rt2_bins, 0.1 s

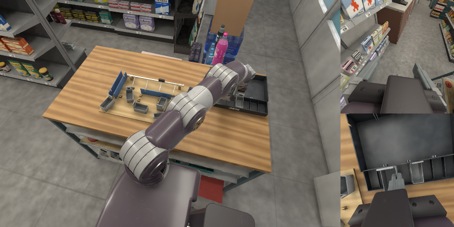R -223 -743 969, 0 -34 -94, -100 -1 0, 2. L 335 410 1184, 85 18 -50, 21 -98 0, 94. Base. Head -75 58. Camera -44 -68 1711, 14 -51 -85, -97 -26 0

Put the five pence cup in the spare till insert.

0 129 129 123 128 128 128 255 128 128 128 128 128 128 0 128 128 128 128 128
